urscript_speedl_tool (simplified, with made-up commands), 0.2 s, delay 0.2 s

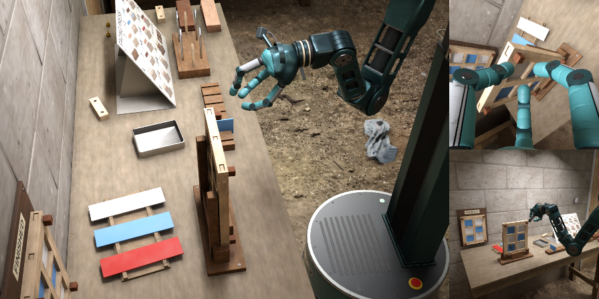R 28 779 982, -73 67 -12, 66 74 11, 30, tips 0 -24 153, 20 11 152, -20 12 153. Base. Camera 1926, -1 70 72, 100 2 0

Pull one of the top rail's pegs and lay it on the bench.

speedl(in_tool([-0.009, -0.034, 0.042, 0.00, 0.00, 0.00]), a=5)
rq_move(202)
set_thumb([0.000, 0.000, 0.000])
set_index([0.000, 0.000, 0.000])
set_middle([0.000, 0.000, 0.000])
set_base([0.000, 0.000, 0.00])
